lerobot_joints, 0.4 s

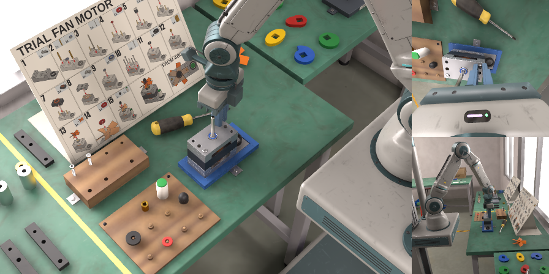R joints -19 29 10 124 -9 28 23, 420 189 109, 0 1 -100, 22 -97 -1, 9. Torso joints 559. Base. Camera -168 802 1117, 45 -43 -78, -69 -72 0
{"j1.pos": -19.1, "j2.pos": 28.6, "j3.pos": 9.9, "j4.pos": 124.5, "j5.pos": -9.4, "j6.pos": 27.7, "j7.pos": 23.1, "grip.pos": 8, "t1.pos": 558.9, "forward.pos": 0.0, "left.pos": 0.0, "turn_left.pos": 0.0}

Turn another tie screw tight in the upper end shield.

{"j1.pos": -31.4, "j2.pos": 28.4, "j3.pos": -4.5, "j4.pos": 124.5, "j5.pos": 5.3, "j6.pos": 27.1, "j7.pos": 63.7, "grip.pos": 0, "t1.pos": 558.8, "forward.pos": 0.0, "left.pos": 0.0, "turn_left.pos": 0.0}
